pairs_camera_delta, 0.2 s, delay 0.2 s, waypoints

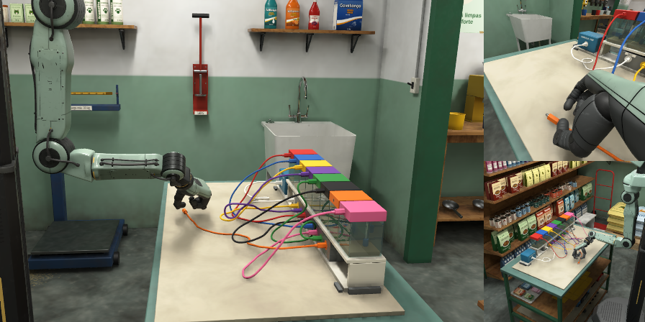R -186 157 1644, -32 74 60, 81 -13 58, 9, tips 22 36 129, 24 76 131, 8 52 89, -13 48 80. Base. Camera 595, 2 -97 -24

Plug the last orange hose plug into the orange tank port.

position x=-6 y=+31 z=+9 rotation rx=-0.4 ry=+0.8 rz=+0.0 grip=+1 thumb thumb_x=+0 thumb_y=+0 thumb_z=+0 index index_x=+0 index_y=+0 index_z=+0 middle middle_x=+0 middle_y=+0 middle_z=+0 ring ring_x=+0 ring_y=+0 ring_z=+0 | base forward=+0 left=+0 turn_left=+0.0
